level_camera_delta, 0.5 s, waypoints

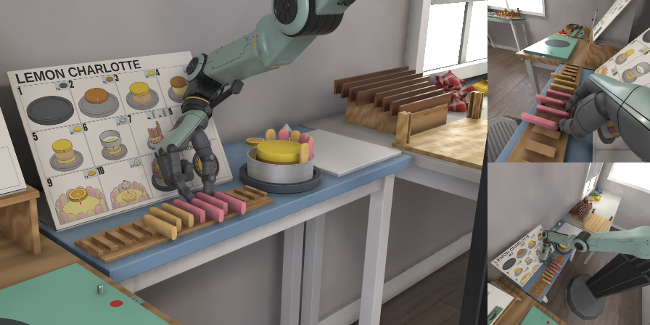R -80 453 1166, 33 88 -33, -76 3 -65, 12, tips 19 34 148, 21 78 150, 8 52 90, -14 48 79. Base. Camera 486, 1 32 95, 100 -2 0

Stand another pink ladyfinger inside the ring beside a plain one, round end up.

R500500500500500500493t500505500i500497500m500500500r500500499 B500500500
